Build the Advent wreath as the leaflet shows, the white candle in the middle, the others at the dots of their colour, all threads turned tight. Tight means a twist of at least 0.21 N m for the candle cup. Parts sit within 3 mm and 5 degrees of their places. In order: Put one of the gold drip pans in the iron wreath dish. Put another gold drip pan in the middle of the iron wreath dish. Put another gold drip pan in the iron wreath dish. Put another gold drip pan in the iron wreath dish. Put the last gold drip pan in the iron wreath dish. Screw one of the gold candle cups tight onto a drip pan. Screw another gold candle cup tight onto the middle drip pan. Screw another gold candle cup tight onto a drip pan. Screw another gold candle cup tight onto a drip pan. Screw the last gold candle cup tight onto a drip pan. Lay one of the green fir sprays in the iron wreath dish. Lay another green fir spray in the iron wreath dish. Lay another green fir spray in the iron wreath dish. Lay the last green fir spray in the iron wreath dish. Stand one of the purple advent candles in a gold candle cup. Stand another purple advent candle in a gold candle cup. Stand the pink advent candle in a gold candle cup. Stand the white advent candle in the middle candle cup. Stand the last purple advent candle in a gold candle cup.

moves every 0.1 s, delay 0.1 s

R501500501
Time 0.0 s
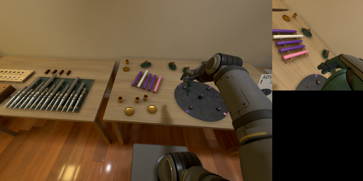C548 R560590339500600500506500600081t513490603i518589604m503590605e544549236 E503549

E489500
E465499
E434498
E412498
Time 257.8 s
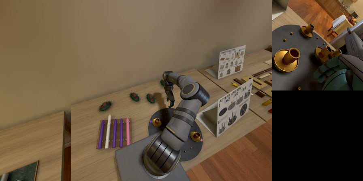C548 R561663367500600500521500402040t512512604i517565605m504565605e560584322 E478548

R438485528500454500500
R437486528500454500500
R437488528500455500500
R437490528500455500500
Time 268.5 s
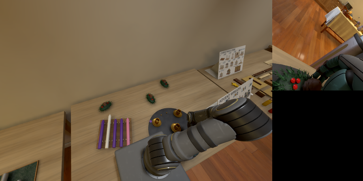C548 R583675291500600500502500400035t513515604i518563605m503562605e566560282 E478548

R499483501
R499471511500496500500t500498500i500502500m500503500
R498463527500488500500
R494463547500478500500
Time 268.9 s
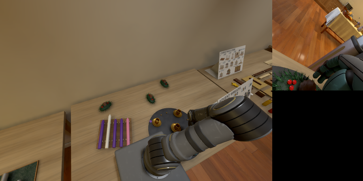C548 R583670293500600500504500400037t513514604i518564605m503564605e563558281 E478548

R490468564500468500500
R485476574500462500500e490499520
R480484579500458500500e498505524
R475490581500456500500e503509528
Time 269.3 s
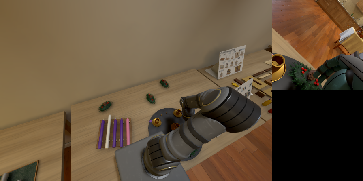C548 R580660312500600500537500407040t513513604i518565605m503566605e555554285 E478548

R471496581500455500500e505513532
R467500580500455500500e505516535
R463504578500455500500
R460507576501456500500
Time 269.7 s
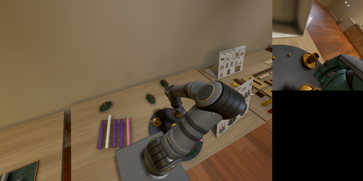C548 R572659337500600499576499435040t513513604i518565605m503566605e557557295 E478548

R458509574501457500500
R456511573501458500500
R454512572501460501500e493526539
R452512570501461501500e491527538
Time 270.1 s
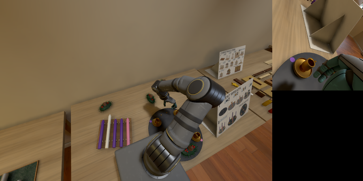C548 R559661361500600499597499477040t513513604i518565605m503566605e556564307 E478548

R450511569501462500500e488528536
R451509565501465500500
R455507560501469500500
R462506550501475500500
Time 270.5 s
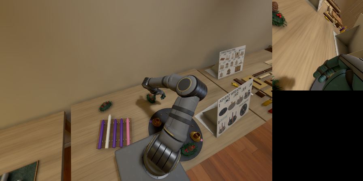C548 R543664382500600499599500517040t513513604i518565605m503566605e553572319 E478548

R471505539501481500500
R480505526501487500500
R490503515
hold
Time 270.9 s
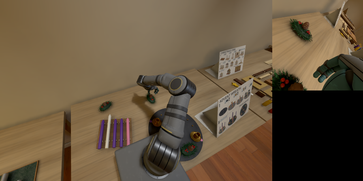C548 R534666394501600499593500537040t513513604i518565605m503566605e548578326 E478548

hold
hold
R500500500
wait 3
R500500499
hold
hold
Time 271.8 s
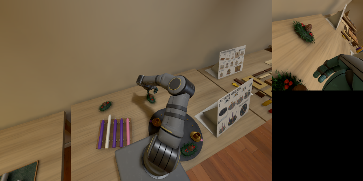C548 R533666395500600500592500538040t513513604i518565605m503566605e547579326 E478548

hold
R501507500
R501515500
R501523500
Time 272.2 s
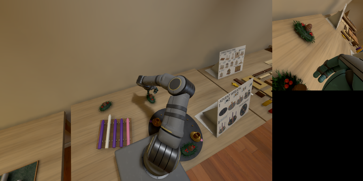C548 R533667395500600500592500538040t513513604i518565605m503566605e547579327 E478548

R501525500t500503500i500498500m500498500
R501524500t500509500i500492500m500492500
R501521500t500512500i500489500m500488500
R500514500t500511500i500489500m500488500
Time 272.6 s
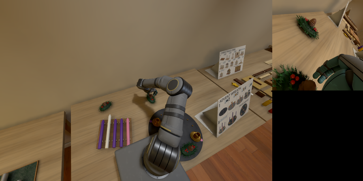C548 R534675395500600500593500538031t513518604i518561605m503562605e547583329 E478548

Rt500504499i500498499m500499499
Rt501510497i500494498m501500499
Rt502517494i500489496m501499498
Rt502517495m500496499
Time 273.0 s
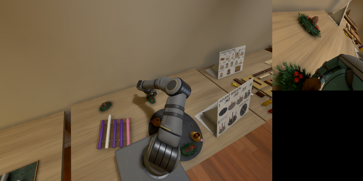C548 R534677395501600500592500538020t512524604i518557605m503556604e547585330 E478548

Rt502517495i499487496m500496499
Ri499486496m500496499
Rt503517494i499485496
R501494500
R501483498500498500500e506490493
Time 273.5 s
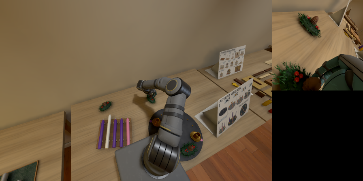C548 R534677395501600500592499538018t512525604i518557605m504554604e547585330 E478548

R504471492500491501500
R509462480500479501500
R515461470500467500500
R518466464500459500500
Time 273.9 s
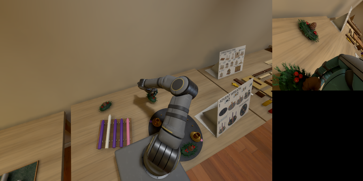C548 R535669391500600500587500549017t512525604i519557605m504554604e550579325 E478548

R519474462499455499500e519454437
R520483462499453500500
R520490462499453500500
R521497462499453500500
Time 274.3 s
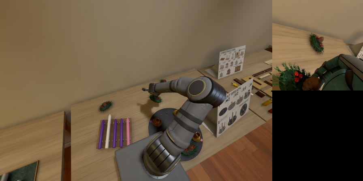C548 R541660380500600501554499584017t512526604i519557605m504554604e556563307 E478548

R522503462499453500500e509485454
R524509460499452500500
R525515460499454501500
R525520461500457501500
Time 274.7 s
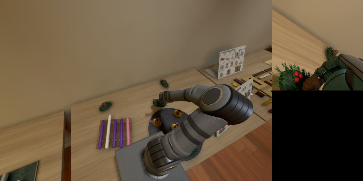C548 R548661368501600500506500600017t512526604i519557605m504554604e559557291 E478548

R523523465500465501500
R519523472500473501500
R513519480499482500500
R507512489499490500500t504516495i498484495
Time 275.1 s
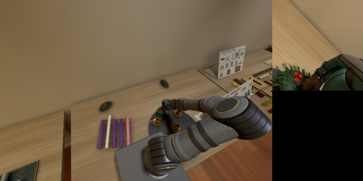C548 R555668358500600500468500595017t512526604i519557605m504554604e566561284 E478548

hold
hold
hold
hold
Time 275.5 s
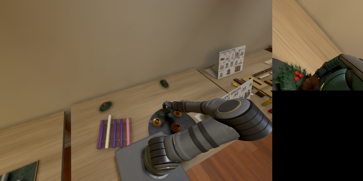C548 R557671356500600500463500593018t514525604i517557605m504553604e569563283 E478548

hold
hold
R499500501
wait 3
R500500501t501517494
R501501503500497500500
R503502504500495500500
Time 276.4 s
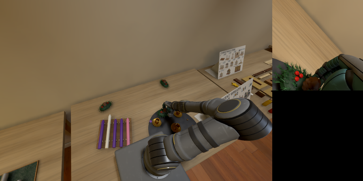C548 R556671356500600499463501593018t514525604i517557605m504553604e569563283 E478548

R503504503500494500500
R502506502
R501507501
R500508501
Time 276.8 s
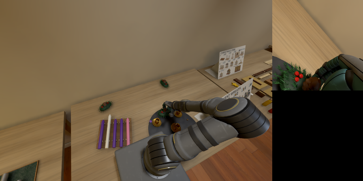C548 R557672357500600500458500591018t513525604i517557605m504553604e569564285 E478548

R500507501
R499507501
R500507500
R500505500
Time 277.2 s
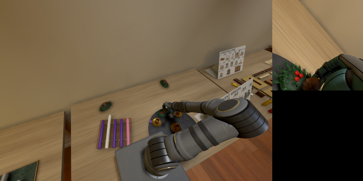C548 R557674357500600500457500590018t513525604i517557605m504553604e571566286 E478548

hold
hold
hold
Rt501509498i500492498m500499500
R500500501t501500500i500499500m500499500
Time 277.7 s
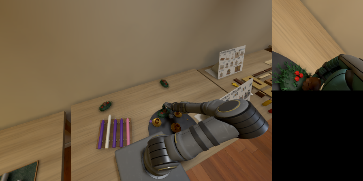C548 R557675357500600500457500590018t513525604i517557605m504553604e572567286 E478548

R500499501t500499500i500501500m500501500
Rt500499500i500502500m500502500
Rt500499500i500502500m500503500
R499499501t500498500i500503500m500504500
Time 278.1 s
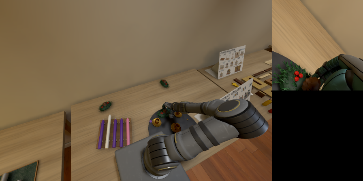C548 R557675357500600500457500591021t513523604i518558606m503554604e572567286 E478548

Rt500493500i500506500m500507501
Ri500504500m500507501
hold
hold
